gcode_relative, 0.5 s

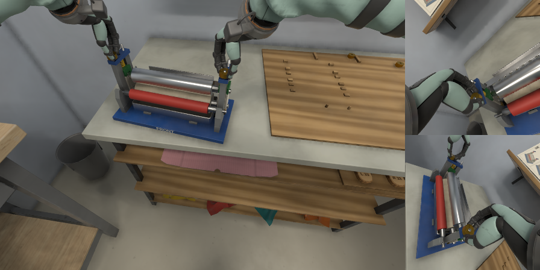R 589 -50 174, -3 1 -100, 89 45 -2, 16, tips 11 26 103, 17 56 105, 3 54 104. L 668 216 176, 2 -2 -100, -100 4 -2, 14, tips 16 -25 104, 17 -50 104, 3 -52 104. Base. Head 0 34. Camera 232 0 402, 62 0 -78, 0 -100 0

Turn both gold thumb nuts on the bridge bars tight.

T1 G91 G1 X0.2 Y-0.3 Z0.2 A0.1 B-0.1 C-53.7 S0.3
T1 M100 (thumb) 2.3 5.3 -2.9
T1 M100 (index) 0.4 -2.7 -1.9
T1 M100 (middle) -0.3 -0.9 -0.1
T2 G91 G1 X-0.6 Y-0.1 Z1.0 A-0.1 B0.0 C-53.6 S0.0
T2 M100 (thumb) -1.6 4.3 3.9
T2 M100 (index) 0.5 -0.6 1.6
T2 M100 (middle) 0.4 0.8 0.5
M100 (base) -0.1 -0.1 0.0
